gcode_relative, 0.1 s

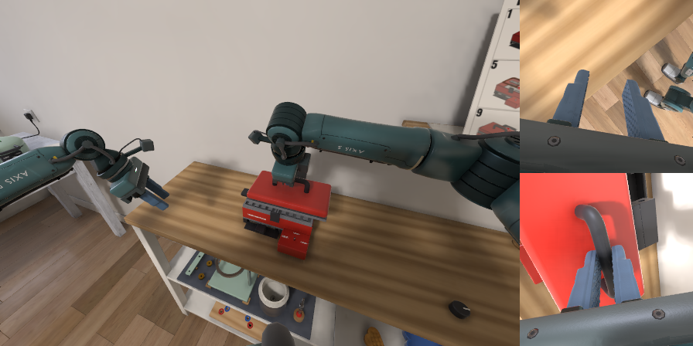R 539 -45 207, 44 -14 -89, 85 -26 46, 13. L 485 296 157, 19 -45 -87, -92 -39 0, 36. Base. Head 4 36. Camera 117 6 523, 81 6 -58, 7 -100 0

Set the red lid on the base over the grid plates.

T1 G91 G1 X9.1 Y4.7 Z-9.1 A0.0 B0.0 C0.0 S0.4
